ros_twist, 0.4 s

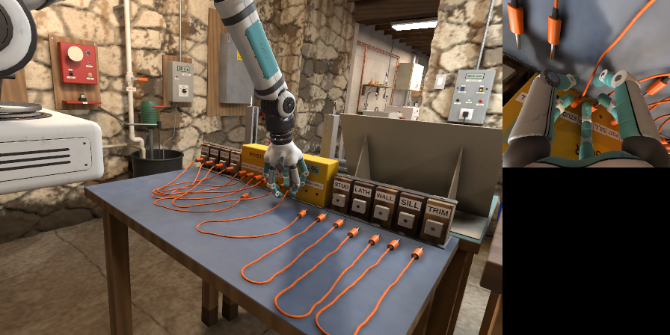R 695 -43 808, 28 0 -96, 34 93 10, 42, tips 0 -29 146, 29 -9 146, 17 24 146, -16 24 146, -29 -9 146. Base. Camera 4 -519 1074, 72 65 -24, 68 -74 6

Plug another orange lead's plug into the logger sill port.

twist: {linear: {x: -0.061, y: -0.036, z: 0.073}, angular: {x: 0.06, y: 0.06, z: -0.22}}
gripper: {position: 0.044}
thumb: {thumb_x: 0.000, thumb_y: 0.000, thumb_z: 0.000}
index: {index_x: -0.005, index_y: 0.001, index_z: 0.001}
middle: {middle_x: 0.000, middle_y: 0.000, middle_z: 0.000}
ring: {ring_x: 0.004, ring_y: -0.003, ring_z: -0.001}
little: {little_x: 0.013, little_y: 0.003, little_z: 0.000}
cmd_vel: {linear: {x: -0.001, y: 0.000}, angular: {z: 0.000}}
